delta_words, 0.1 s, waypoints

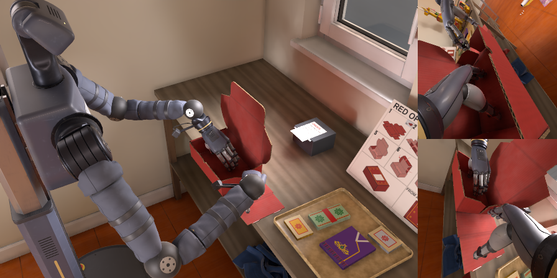R 85 997 935, 3 98 17, 12 -17 98, 96, tips 15 -12 123, 21 106 124, 5 107 126, -13 107 122, -27 102 104. L 0 1035 1151, 26 95 15, -54 2 84, 96, tips 15 12 123, 21 -107 124, 4 -107 125, -12 -107 122, -28 -104 102. Base. Camera 1808, -3 63 78, 100 5 0

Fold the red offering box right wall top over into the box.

R left 31 up 12 near 63 tipaway 0t500500500i501500500m501500500l499503498 L left 4 down 24 away 2 tipaway 1 tipleft 2 close 6t508483504i505515504m500500500r500501500l500500500 B500500500
